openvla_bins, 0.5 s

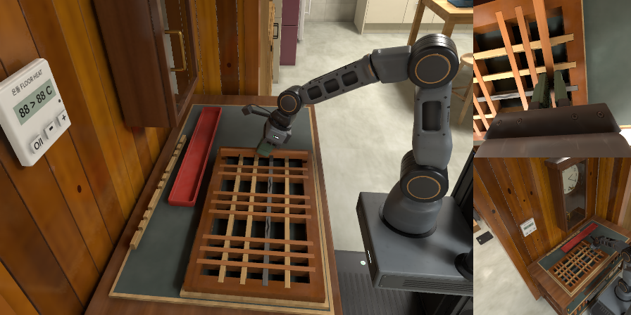R 83 -26 1065, -39 70 60, 11 -61 79, 11. Camera 1488, -3 -80 -61

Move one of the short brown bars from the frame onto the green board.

135 77 181 128 128 128 0
